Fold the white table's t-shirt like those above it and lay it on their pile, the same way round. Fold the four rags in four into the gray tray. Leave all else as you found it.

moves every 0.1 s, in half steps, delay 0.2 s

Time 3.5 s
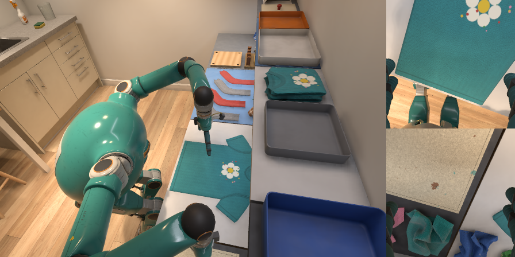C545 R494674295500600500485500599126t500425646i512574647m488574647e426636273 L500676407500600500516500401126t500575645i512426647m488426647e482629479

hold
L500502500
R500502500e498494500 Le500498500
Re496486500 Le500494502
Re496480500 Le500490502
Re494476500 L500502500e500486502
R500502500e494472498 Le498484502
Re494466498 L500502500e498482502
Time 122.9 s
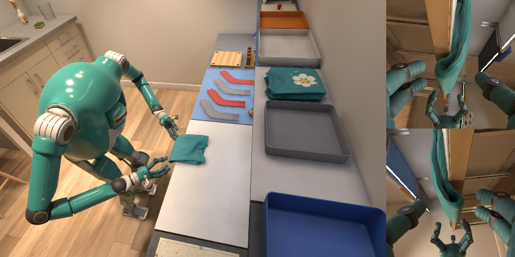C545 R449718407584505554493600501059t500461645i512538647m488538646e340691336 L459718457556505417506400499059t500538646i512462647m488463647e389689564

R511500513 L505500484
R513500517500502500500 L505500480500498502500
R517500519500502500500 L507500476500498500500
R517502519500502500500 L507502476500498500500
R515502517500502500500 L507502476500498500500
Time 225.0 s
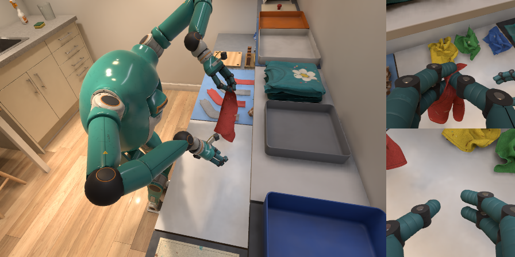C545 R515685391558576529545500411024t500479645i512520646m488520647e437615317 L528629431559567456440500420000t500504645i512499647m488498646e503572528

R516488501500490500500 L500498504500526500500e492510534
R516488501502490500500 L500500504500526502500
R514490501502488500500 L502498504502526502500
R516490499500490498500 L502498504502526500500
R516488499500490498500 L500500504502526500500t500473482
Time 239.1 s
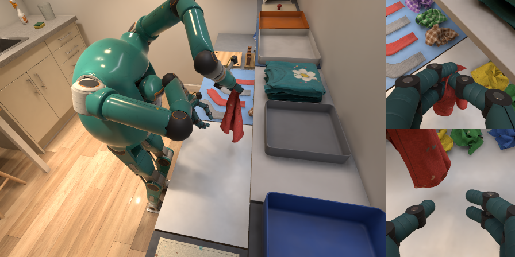C545 R503666425563571468456499410036t500472645i512526646m488526647e479617369 L533627427552574542562501421000t500502644i512499646m488500646e485561472

R513502523500524500500e517474549
R515500523500526500500e515476555
R515498525500526500500e511476553
R515502525502526500500e509484551
R517500523502526498500e507486548
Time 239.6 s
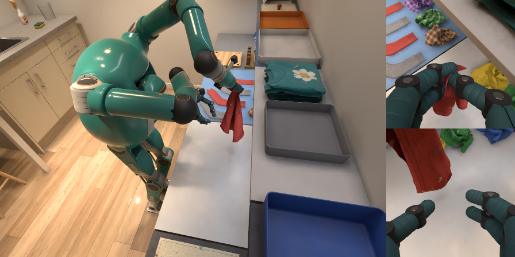C545 R505666431556571456439499421036t500472645i512526646m488526647e483611381 L533627427552574542562500421000t500502644i512499646m488500646e484561472

R517500523500526500500e505488548
R517500523500526500500e503486548
R519500521500526500500e501480548
R519502521500526500500e499478548
R519500519502526500500e497478546
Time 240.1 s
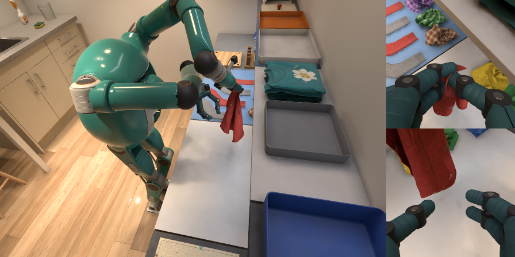C545 R510666436544571444421500438036t500472645i512526646m488526647e485607395 L533627427552574542562500421000t500502644i512499646m488500646e484561471

R519500517502524500500e498478542
R517500515500520500500e496480538
R513502513500514500500e496486532
R510498507500510498500e497488520
R504500502e497494510
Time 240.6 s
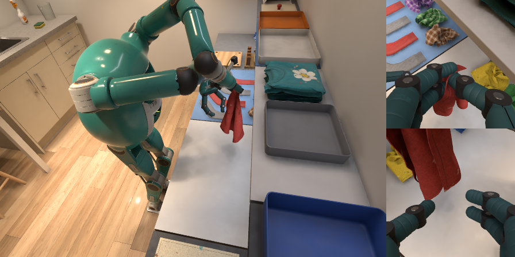C545 R514666441530571436410500457036t500472645i512526646m488526647e484601407 L533627427552574542562501421000t500502644i512499646m488500646e485561471

hold
hold
hold
hold
hold
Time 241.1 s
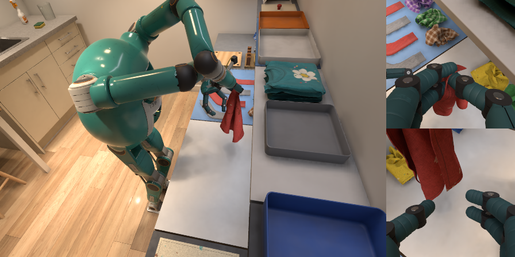C545 R515666441529570435408500460036t500472645i512526646m488526647e483600410 L533627427552574542562501421000t500502644i512499646m488500646e484561471

R502500496
R502502492
R505504488
R505504482e503512480
R507504478e505518474
R509504476e503516474
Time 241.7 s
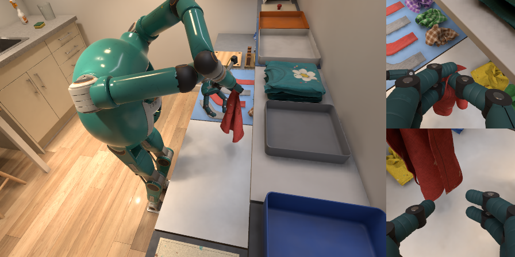C545 R516667440529570435408501460036t500472645i512526646m488526647e484600409 L533627427552574542562501421000t500502644i512499646m488500646e484561471

R509506476
R507504476
R505506478
R507504480
R507502484
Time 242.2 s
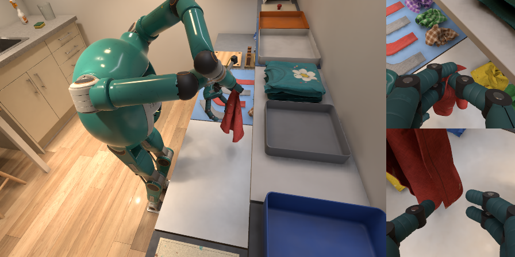C545 R518668433529571435408500460036t500472645i512526646m488526647e484603401 L533627427552574542562501421000t500502644i512499646m488500646e484561472

R505502490
hold
R500500498
hold
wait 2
Rt500505500i500496500m500495500
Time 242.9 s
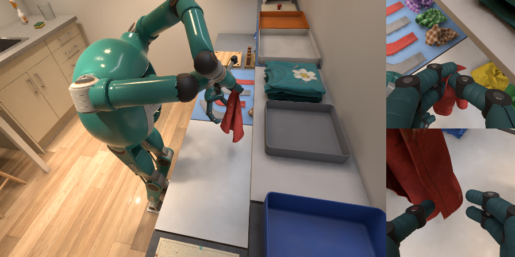C545 R519668430529571435408500460036t500472645i512526646m488526647e485602399 L533627427552574542562501421000t500502644i512499646m488500646e484561472

hold
Rt500505500i500496500m500495500
Rt500505500i500496500m500495500
Rt500505500i500496500m500495500
Rt500505500i500496500m500495500
Rt500505500i500496500m500495500
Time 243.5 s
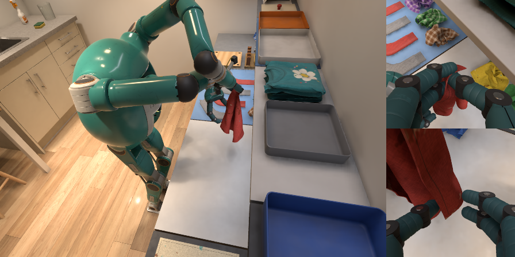C545 R519668430529570435408500460024t500479645i512521646m488520647e485602399 L533627427552574542562501421000t500502644i512499646m488500646e484561472

Rt500505500i500496500m500495500
Rt500505500i500496500m500495500
Rt500505500i500496500m500495500
Rt500505500i500496500m500495500
Rt500505500i500496500m500495500
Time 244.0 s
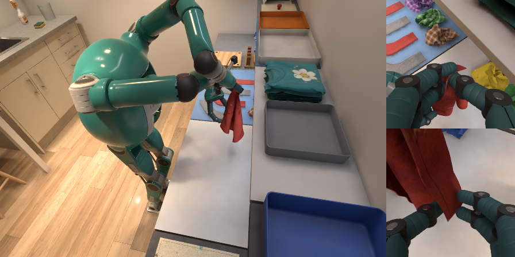C545 R519668430529570435408500460010t500487645i512515646m488513647e485602399 L533627427552574542562501421000t500502644i512499646m488500646e484561472

Rt500505500i500496500m500495500
Rt500505500i500496500m500494500
Rt500505500i500496500m500494500
Rt500505500i500495500m500494499
Rt500505499i500495500m500494499
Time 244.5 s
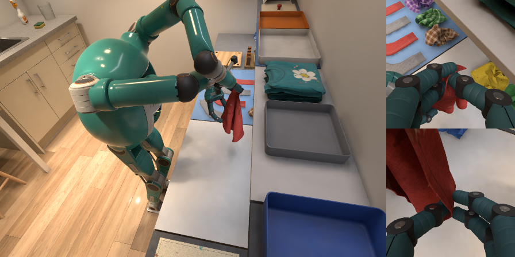C545 R519668430529570435408500460000t500493646i512510646m488507647e485602399 L533627427552574542562501421000t500502644i512499646m488500646e484561472

Rt500502499i500495500
Ri500494500m500496499
Ri500493499m500497498
Rt500513494i500492496m500489495
Rt500524487i500484491m500480490
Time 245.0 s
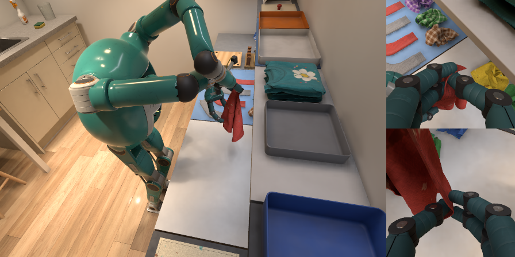C545 R519668430529570435408500460000t500493647i512505648m488505648e485602399 L533627427552574542562501421000t500502644i512499646m488500646e484561472

Rt500533478i500477485m500473484
Rt500531479i500478486
hold
Rt500529480i500479488
hold
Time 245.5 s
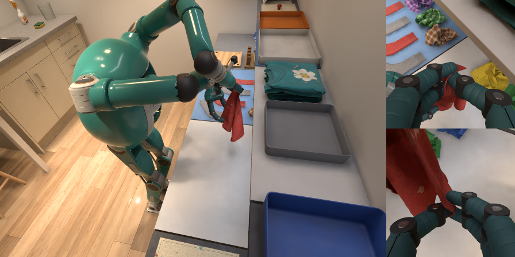C545 R519668430529570435408500460000t500496645i512503646m488504647e485602399 L533627427552574542562501421000t500502644i512499646m488500646e484561472

hold
hold
hold
hold
hold
R498500500502498502500 L500500500500502500500
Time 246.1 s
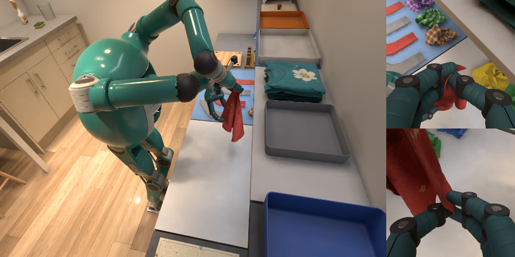C545 R519668430529570435408500460000t500496645i512503646m488504647e485602399 L533627427552574542562501421000t500502644i512499646m488500646e484561472

R494500498502494502500e501508482 L500500500500506500500
R490498495504488502500e501506474 L498500500500514500500
R488498493506484502500e500496470 L498502498500520500500
R486496493506480504500e498478470 L498500498500524500500
R484498493506478504500 L498502498500526500500
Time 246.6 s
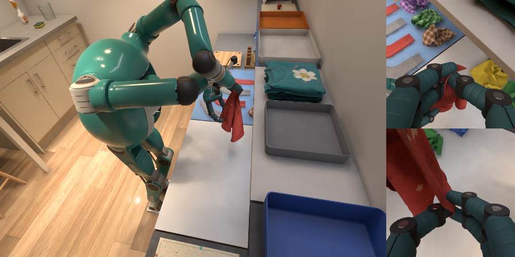C545 R518668430532572439411500454000t500496645i512503646m488504647e485603396 L533627427555574538556501417000t500502644i512500646m488500646e485560473

R482498491506478504500e496494460 L498504498500526500500
R484496491506478504500 L498502498500526500500
R484496491508478506500e494480464 L498502496500528500500
R484496491508478506500e492462467 L498504496500528500500
R485496489506478504500e490456469 L498504498500528500500
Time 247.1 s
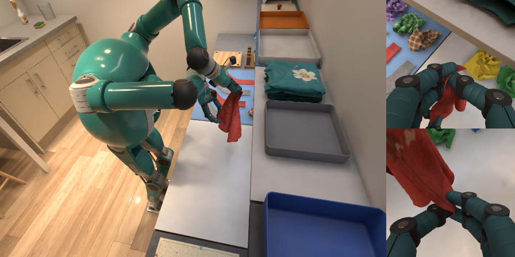C545 R514668428540577450422500437000t500497645i512502646m488504647e484600386 L533628426563574524535501406000t500502644i512500646m488500646e486556480

R485496489506478504500e490468467 L498504496498528502500
R485498489508476508500 L500504496496522504500
R485498489509476511500 L500504496494518504500
R487496489509478511500 L500502494492516504500
R487496489509478513500 L500504494490516505500
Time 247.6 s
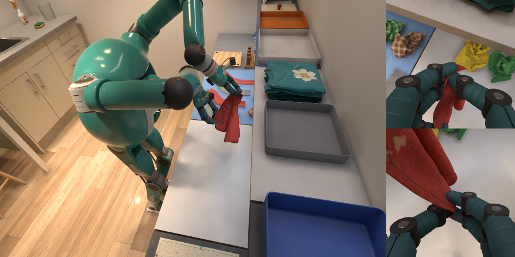C545 R509667425544582465438500422000t500497645i512502646m488503647e481592377 L533629424565575507512499401000t500502644i512500646m488499646e488553487

R487496487509476513500e479504447 L500504494490516505500
R487496487509476511500e477506447 L500504494492516506500
R487496487509478511500 L498506494492516506500
R485496487507478510500 L498506494492516506500
R485496487507476510500t500528481 L500506492492516506500
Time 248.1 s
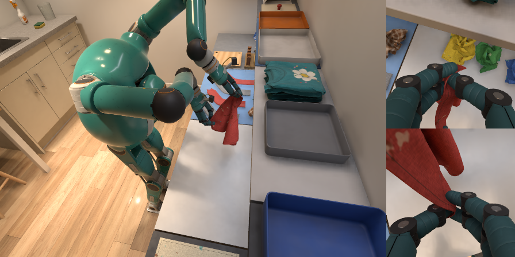C545 R505666422541590483457503410000t500497645i512502646m488503647e475591360 L533630422561578489496490401000t500502644i512500646m488499646e491554497

R485496487509476513500 L501506490490516505500
R485496487509478513500 L499508490490516505500
R485496487509478513500 L499510490492516506500
R483494487513484515500 L499510490492512506500
R481492485515490517500 L499512488492506506500
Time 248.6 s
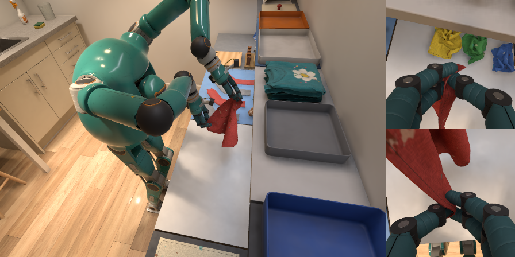C545 R501665419533595499477507403000t500497645i512502646m488504647e467590349 L532632419555580474482481403000t500502644i512500646m488499646e494557503

R481492485517494519500 L497516484492504508500
R481492485519496521500 L497520480494502508500
R479492485519496521500 L497524480494502508500
R479490485517496519500 L497526480494502508500e509516488
R479488487517496519500 L497528480492502508500e509518488
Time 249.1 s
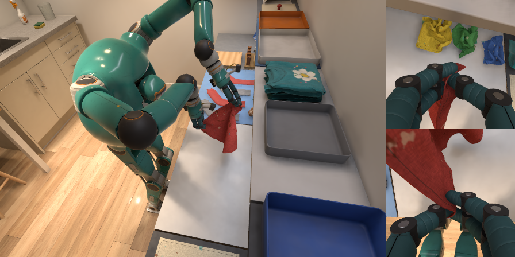C545 R496663416517597515481518403000t500497645i512502646m488503647e460590340 L531636415549581468481474405000t500502644i512500646m488499646e497561504

R479488487517496521500 L495528478492502508500
R481484485517494521500 L495528476494502508500
R479486485515494521500 L495532476498502508500
R479484487513494521500i500479487 L496532474500502506500
R481482487511494521500 L496530472500502504500
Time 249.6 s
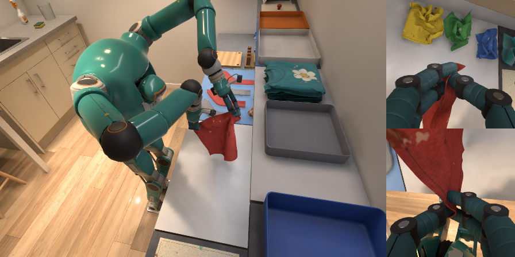C545 R489659413498595530481529406000t500498645i512502646m488503647e451592333 L530644409543582462481467408000t500502644i512500646m488499646e499566500

R483482487509494519500 L496530474500502504500
R485484487507494516500 L495528476500502504500
R488486491505494512500m500475486 L497522482
R492490496504496508500 L497516488500500502500
R496496498
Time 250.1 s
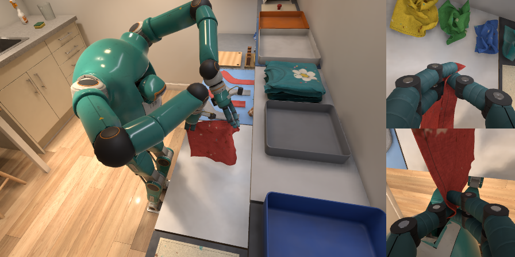C545 R484654410481591538481534408000t500498645i512502646m488503647e448593330 L529652402539584461481466408000t500502644i512500646m488499646e501573494

L498502498
hold
L500500500
hold
hold
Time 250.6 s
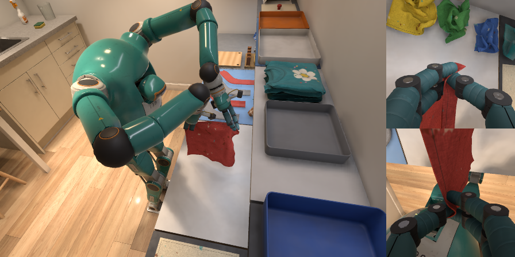C545 R484653409478590538481535408000t500498645i512502646m488503647e447593330 L529653401539584461481466408000t500502644i512500646m488499646e501574492

hold
hold
hold
hold
hold
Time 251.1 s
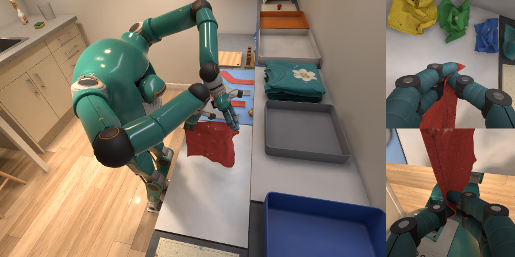C545 R484653409478590538481535408000t500498645i512502646m488503647e447593330 L529654401539584461481466408000t500502644i512500646m488499646e501574492

hold
hold
hold
hold
hold
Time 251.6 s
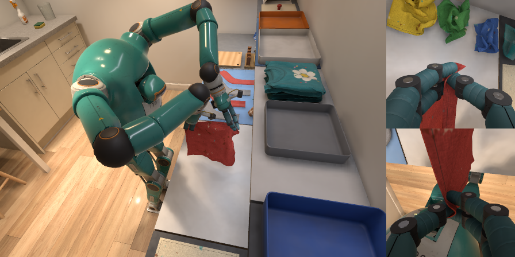C545 R484653409478590538481535408000t500498645i512502646m488503647e447593330 L529654401539584461481466408000t500502644i512500646m488499646e501574492

hold
hold
hold
hold
hold
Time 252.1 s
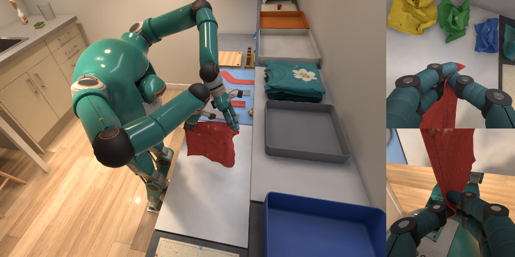C545 R484653409478590538481535408000t500498645i512502646m488503647e447593330 L529654401539584461481466408000t500502644i512500646m488499646e501574492

hold
hold
hold
hold
hold
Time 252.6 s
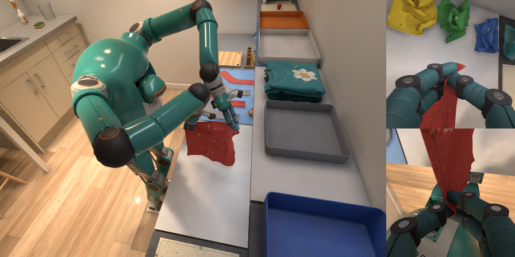C545 R484653409478590538481535408000t500498645i512502646m488503647e447593330 L529654401539584461481466408000t500502644i512500646m488499646e501574492

hold
hold
hold
hold
hold
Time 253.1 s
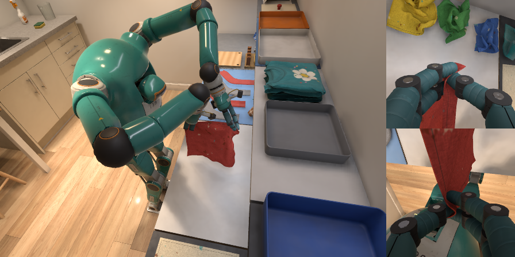C545 R484653409478590538481535408000t500498645i512502646m488503647e447593330 L529654401539584461481466408000t500502644i512500646m488499646e501574492

R500504504 L502506504
R502512508 L502512508
R503520514498500502500 L503520514498500502500
R505526520496500502500 L505526520
R506532526e527508520 L506532526498500502500
R506536528496500500500 L504536528496500502500
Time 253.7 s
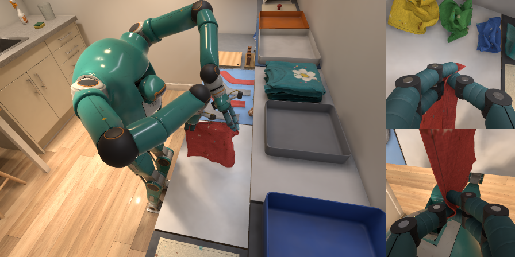C545 R484657412478590537480533408000t500498644i512503646m488503647e451595332 L529657404538584461482465408000t500502644i512500646m488499646e502576494

R506536528 L506536528e509514523
R506536530 L506538530e509514521
R506534530 L506534530498500500500e509516523
R508534531498500500500 L506534530
R506532530 L508532533
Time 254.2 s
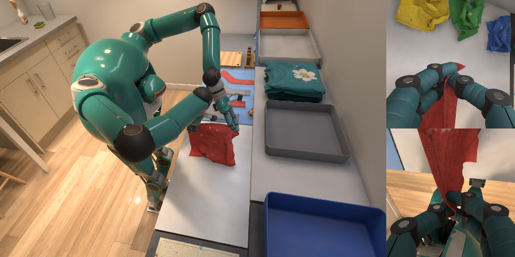C545 R486666419478591535481531407000t500498644i512503646m488503647e457598336 L531666411538583459482463409000t500502644i512500646m488499646e504580499

R506534532 L506534532
R506532532 L506534532
R508532533 L508534533498500500500
R508532533 L506532532
R506532534 L506532534
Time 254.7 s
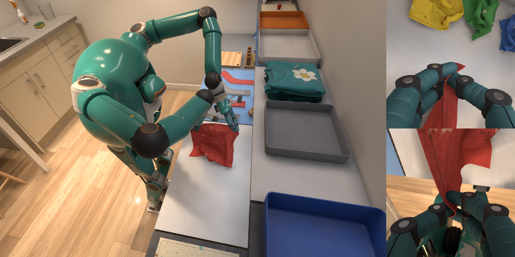C545 R487675428477591534481530407000t500498645i512503646m488503647e464604343 L533675419538583458482463409000t500502644i512500646m488499646e507585506

R508530535 L508530535
R508530533 L508530535502500500500e503510518
R508530533502500500500 L506530534504500500500
R506530534504500500500 L508528533504500500500
R508528537504500498500 L508528535
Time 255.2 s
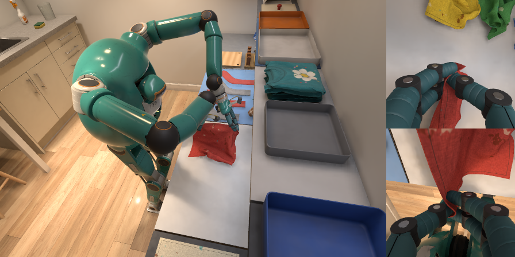C545 R489684437477591535481530407000t500498645i512503646m488503647e470610351 L534684429538583459482463409000t500502644i512500646m488499646e508591513

R508528535504500498500 L508528537502500500500
R506526532 L506526534504500500500
R506522528502500498500 L506522528
R505516522 L505516520
R503512514502502500500 L503512514502500500500
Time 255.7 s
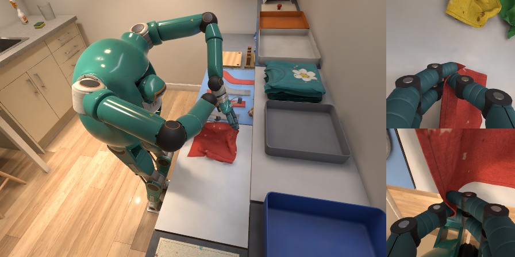C545 R491691447478590537481534408000t500498644i512503646m488503647e474617359 L536692439538584461482466408000t500502644i512500646m488499646e509596519

R502506506 L502506508
R500502502
hold
hold
hold
R502500506 L502500506
